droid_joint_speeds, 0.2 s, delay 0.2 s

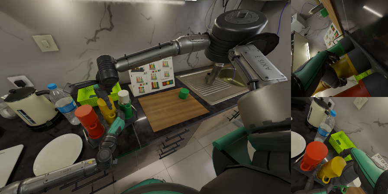R joints 114 29 -110 112 68 -60 73, 464 11 226, 1 -1 -100, 94 33 0, 76, tips 15 1 124, 24 92 125, 6 92 125, -10 40 66, -21 39 59. L joints 54 36 -100 115 -40 -67 17, 460 10 101, 94 29 -18, -30 96 0, 61, tips 15 -9 124, 21 -85 125, 4 -86 125, -13 -86 122, -27 -84 109. Torso joints 345. Base. Head -23 40. Camera 94 -33 549, 68 -30 -67, -39 -92 1

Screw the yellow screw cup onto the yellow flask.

[-0.39, 0.15, 0.35, -0.42, 1.32, 0.17, -2.70, 0.20, 0.000, 0.000, 0.000, 0.000, 0.000, 0.000, 0.000, 0.000, 0.000, 0.000, 0.000, 0.000, 0.000, 0.000, 0.000, 0.00, -0.01, 0.00, 0.00, 0.00, 0.00, 0.00, 0.52, 0.003, -0.019, -0.009, -0.004, 0.012, -0.005, 0.000, 0.000, 0.000, 0.000, 0.000, 0.000, 0.000, 0.007, 0.001, 0.000, 0.000, 0.000, 0.00, 0.00, 0.00]
